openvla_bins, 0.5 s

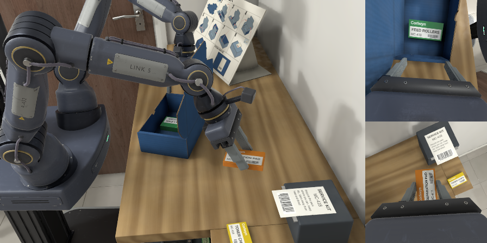R 142 79 797, 53 77 36, -30 56 -77, 51. L 6 -103 1163, 0 94 34, -94 -12 32, 100. Base. Camera 1507, -8 -82 -56

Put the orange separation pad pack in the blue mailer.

39 131 137 129 129 129 113 128 128 128 128 128 128 233 128 128 128
